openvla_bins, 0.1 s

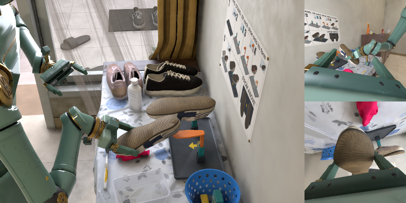R -61 131 1248, 87 34 36, -8 -63 77, 95. L -282 -68 1316, 70 35 -63, -67 64 -38, 108. Base. Camera 1028, 0 -77 -63

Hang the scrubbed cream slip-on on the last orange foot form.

134 131 131 128 129 127 197 128 128 128 128 128 128 249 128 128 128
